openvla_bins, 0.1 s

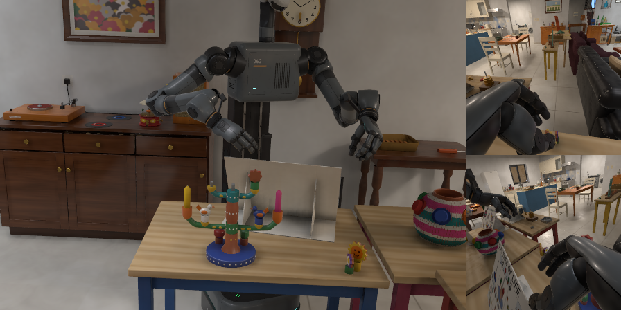R 56 -32 1687, 60 62 50, 45 25 -85, 39, tips 17 19 124, 26 75 125, 6 75 125, -13 40 67. L 398 -5 1549, -51 86 -1, -42 -24 88, 23, tips 16 -27 123, 25 -67 125, 6 -66 125, -13 -40 67. Base. Camera 754, 3 -96 -28

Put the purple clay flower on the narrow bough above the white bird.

128 128 128 128 128 128 104 128 128 128 128 128 128 128 128 128 128 128 128 128 128 128 128 128 128 60 128 128 128 128 128 128 128 128 128 128 128 128 138 128 141
